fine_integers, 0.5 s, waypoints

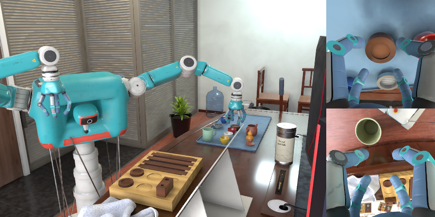R 310 -137 280, -1 0 -100, 24 97 0, 51, tips 0 -32 123, 32 0 123, 0 32 123, -32 0 123. L 211 809 56, -1 0 -100, 96 -29 -1, 63, tips 0 39 123, 39 0 123, 0 -38 123, -39 0 123. Base. Camera 1416 -214 564, -87 41 -26, 44 90 -3
30968,-13691,27987,-3832,-31099,-20,5087,0,-3224,12296,3202,0,12292,0,3203,12292,-3202,0,12292,21148,80896,5552,-25187,-18764,125,6319,0,3850,12272,3897,0,12297,0,-3809,12278,-3894,0,12324,0,0,0

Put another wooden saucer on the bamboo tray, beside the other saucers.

30997,-13671,27978,-3830,-31095,-15,5115,0,-3209,12353,3235,0,12299,0,3235,12299,-3235,0,12299,21281,80983,3012,-25202,-18777,-48,6365,0,3783,12273,3917,0,12289,0,-3806,12281,-3954,0,12285,-6,3,0
